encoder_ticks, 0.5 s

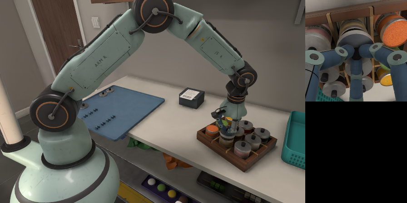R joints 54 43 86 15 47 -87, 353 -458 113, 11 4 -99, 92 38 12, 9, tips 0 -12 146, 11 7 146, -12 7 146. Torso joints 307. Base. Camera -316 -475 605, 77 41 -49, 44 -90 -6
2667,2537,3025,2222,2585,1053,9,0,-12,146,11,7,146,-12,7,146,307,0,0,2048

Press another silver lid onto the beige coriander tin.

2664,2551,3036,2224,2551,1050,0,0,2,138,-10,-3,133,10,-4,132,307,0,0,2048
